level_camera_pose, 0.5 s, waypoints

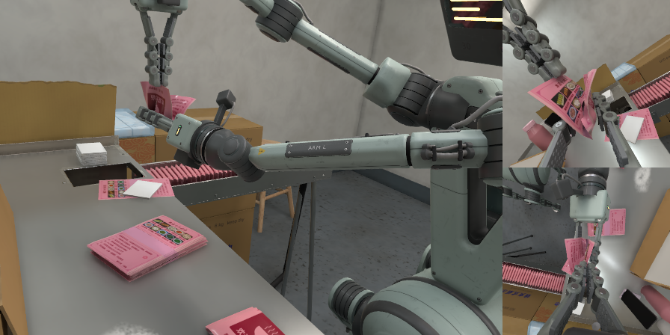R -154 103 717, 0 100 0, -81 0 -59, 2. L -165 183 729, -69 -2 72, 65 43 63, 27. Camera 1121, 3 34 94, 100 -9 0
R462526429500600500419500441002 L459546432431498572565543563027

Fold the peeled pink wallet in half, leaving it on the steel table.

R462526429500600500419500441000 L459545432432499574569533564027
